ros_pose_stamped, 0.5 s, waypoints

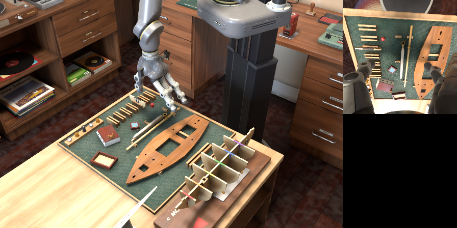R 447 116 950, -1 2 -100, -38 92 2, 132, tips 0 -79 176, 30 125 157, 0 77 178, -30 124 157. Base. Camera 888 1158 1806, -34 -69 -64, -89 46 -2
pose: {position: {x: 0.4471, y: 0.1158, z: 0.9497}, orientation: {x: 0.196, y: -0.981, z: -0.010, w: 0.002}}
gripper: {position: 0.1323}
thumb: {thumb_x: 0.0000, thumb_y: -0.0786, thumb_z: 0.1763}
index: {index_x: 0.0303, index_y: 0.1246, index_z: 0.1568}
middle: {middle_x: 0.0000, middle_y: 0.0770, middle_z: 0.1778}
ring: {ring_x: -0.0303, ring_y: 0.1243, ring_z: 0.1571}
base: {forward: 0.0000, left: 0.0000, turn_left: 0.000}

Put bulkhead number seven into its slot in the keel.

pose: {position: {x: 0.4745, y: 0.0025, z: 0.9025}, orientation: {x: 0.194, y: -0.981, z: -0.008, w: 0.001}}
gripper: {position: 0.1329}
thumb: {thumb_x: 0.0000, thumb_y: -0.0787, thumb_z: 0.1762}
index: {index_x: 0.0303, index_y: 0.1238, index_z: 0.1575}
middle: {middle_x: 0.0000, middle_y: 0.0770, middle_z: 0.1777}
ring: {ring_x: -0.0303, ring_y: 0.1244, ring_z: 0.1569}
